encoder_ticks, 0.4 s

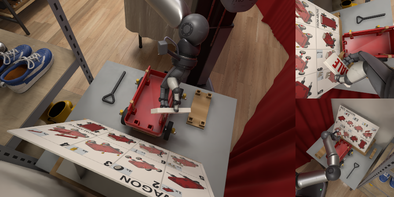R joints 133 71 42 110 69 65 30, 549 -341 241, 91 -3 -41, -39 -37 -84, 37, tips 12 14 104, 19 64 105, 5 64 105, -8 36 47. Torso joints 801. Base. Camera 761 -415 653, -51 3 -86, 7 100 0
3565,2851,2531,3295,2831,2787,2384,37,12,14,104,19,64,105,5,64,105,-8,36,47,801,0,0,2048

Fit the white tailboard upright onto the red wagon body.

3568,2967,2524,3345,2674,2735,2595,22,14,34,100,19,53,104,5,54,103,-8,36,47,801,0,0,2048
